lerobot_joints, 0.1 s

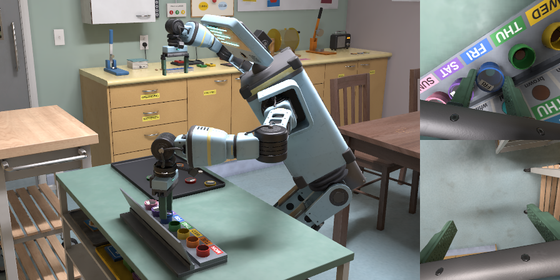R joints 156 49 -97 82 -70 111 -95, 524 -342 335, 1 0 -100, 76 65 1, 110. L joints 97 86 -67 90 88 -88 -6, 438 592 58, 1 1 -100, 18 98 1, 41. Torso joints 336. Base. Camera 223 1935 702, 6 -95 -29, -100 -6 0
{"right_j1.pos": 155.9, "right_j2.pos": 49.2, "right_j3.pos": -96.7, "right_j4.pos": 82.3, "right_j5.pos": -70.0, "right_j6.pos": 111.3, "right_j7.pos": -94.5, "right_grip.pos": 100, "left_j1.pos": 97.4, "left_j2.pos": 85.8, "left_j3.pos": -67.5, "left_j4.pos": 90.2, "left_j5.pos": 87.7, "left_j6.pos": -87.6, "left_j7.pos": -6.2, "left_grip.pos": 37, "t1.pos": 336.3, "forward.pos": 0.0, "left.pos": 0.0, "turn_left.pos": 0.0}

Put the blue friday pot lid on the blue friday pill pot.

{"right_j1.pos": 155.9, "right_j2.pos": 49.2, "right_j3.pos": -96.7, "right_j4.pos": 82.3, "right_j5.pos": -70.0, "right_j6.pos": 111.3, "right_j7.pos": -94.5, "right_grip.pos": 100, "left_j1.pos": 96.7, "left_j2.pos": 85.8, "left_j3.pos": -67.8, "left_j4.pos": 90.2, "left_j5.pos": 87.7, "left_j6.pos": -86.7, "left_j7.pos": -6.2, "left_grip.pos": 32, "t1.pos": 336.3, "forward.pos": 0.0, "left.pos": 0.0, "turn_left.pos": 0.0}
